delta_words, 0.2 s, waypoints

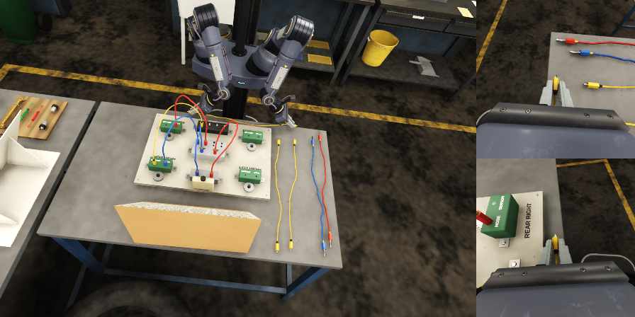R -114 1087 1027, -70 72 5, 8 0 100, 12. L 387 1087 986, 69 72 -7, -10 0 -99, 12. Base. Camera 1108, 9 82 57, 99 -10 0

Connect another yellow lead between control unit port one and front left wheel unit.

R left 10 up 80 away 20 tipnear 1 tipright 9 close 12 L left 30 up 80 away 10 tipaway 1 ccw 1 tipleft 10 close 12 B500500500
